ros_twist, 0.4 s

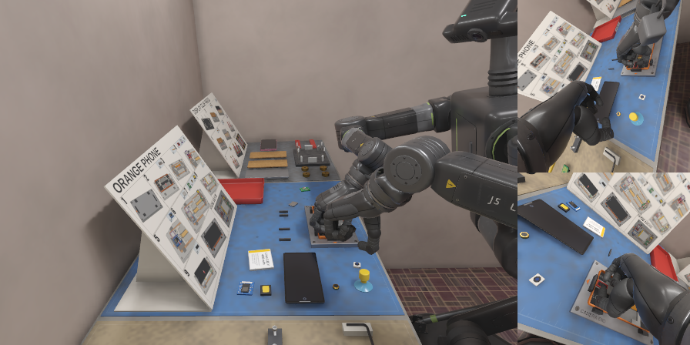R 422 149 16, 1 5 -100, 98 18 1, 4, tips 17 33 106, 18 61 107, 6 43 74, -9 40 65, -22 40 58. L 379 333 106, 0 0 -100, -84 55 0, 14, tips 17 -26 106, 17 -67 108, 6 -44 74, -10 -40 66, -21 -39 59. Base. Camera 399 875 470, 25 -90 -37, -97 -25 -5

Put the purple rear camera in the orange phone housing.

right_twist: {linear: {x: 0.008, y: -0.117, z: 0.042}, angular: {x: -0.02, y: 0.00, z: 0.19}}
right_gripper: {position: 0.013}
right_thumb: {thumb_x: 0.000, thumb_y: -0.008, thumb_z: -0.002}
right_index: {index_x: -0.001, index_y: 0.007, index_z: 0.000}
right_middle: {middle_x: 0.000, middle_y: 0.000, middle_z: 0.002}
right_ring: {ring_x: 0.000, ring_y: 0.000, ring_z: 0.003}
right_little: {little_x: 0.003, little_y: -0.003, little_z: 0.004}
left_twist: {linear: {x: 0.000, y: 0.000, z: 0.000}, angular: {x: 0.00, y: 0.00, z: 0.00}}
left_gripper: {position: 0.015}
left_thumb: {thumb_x: 0.000, thumb_y: 0.000, thumb_z: 0.000}
left_index: {index_x: 0.000, index_y: 0.000, index_z: 0.000}
left_middle: {middle_x: 0.000, middle_y: 0.000, middle_z: 0.000}
left_ring: {ring_x: 0.000, ring_y: 0.000, ring_z: 0.000}
left_little: {little_x: 0.000, little_y: 0.000, little_z: 0.000}
cmd_vel: {linear: {x: 0.000, y: 0.000}, angular: {z: 0.000}}
